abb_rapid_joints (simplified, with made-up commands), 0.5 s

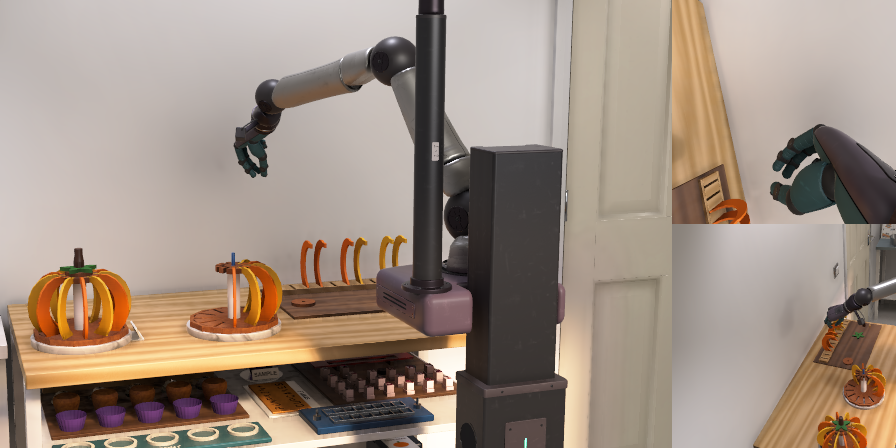R joints -29 34 0 69 -36 38 10, 683 251 331, 29 -39 -87, 85 52 5, 11, tips 15 34 125, 24 60 125, 6 59 125, -9 40 66, -21 39 59. Torso joints 771. Base. Camera -1805 968 637, 93 -34 -17, -34 -94 0
MoveAbsJ [-28.6,34.3,0.4,69.1,-36.2,38.0,9.6], v10, fine, tool0;
g_MoveTo 10.6;
Set_thumb [14.8,33.9,124.7];
Set_index [23.9,59.7,125.3];
Set_middle [5.9,59.3,125.5];
Set_ring [-9.5,40.3,66.0];
Set_little [-21.5,39.2,59.5];
Set_torso [770.9];
Set_base [0.0,0.0,0.0];

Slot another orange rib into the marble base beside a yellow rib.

MoveAbsJ [2.6,43.0,28.8,68.8,-18.7,30.3,-38.7], v300, fine, tool0;
g_MoveTo 13.7;
Set_thumb [14.8,32.3,124.7];
Set_index [23.9,61.5,125.3];
Set_middle [5.9,61.0,125.5];
Set_ring [-9.5,40.4,65.3];
Set_little [-21.3,39.2,59.1];
Set_base [-0.2,-0.1,0.0];
